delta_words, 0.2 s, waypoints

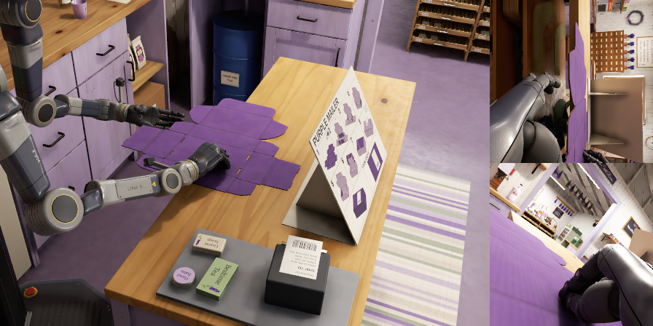R -42 898 1232, 42 72 55, 44 -69 57, 0, tips 12 49 121, 21 49 125, 3 53 127, -12 47 122, -27 49 109. L -230 889 1483, 58 -41 -71, -81 -42 -41, 96, tips 15 36 106, 21 -130 107, 4 -130 108, -13 -131 104, -30 -124 85. Base. Camera 1810, 2 59 81, 100 -4 0

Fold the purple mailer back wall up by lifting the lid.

R down 7 tipleft 1t504498501i499495498m501495498r500499500l499500500 L right 41 down 2 near 22 tipnear 3 ccw 1t500500500i500500500m500500500l500499499 B500500500
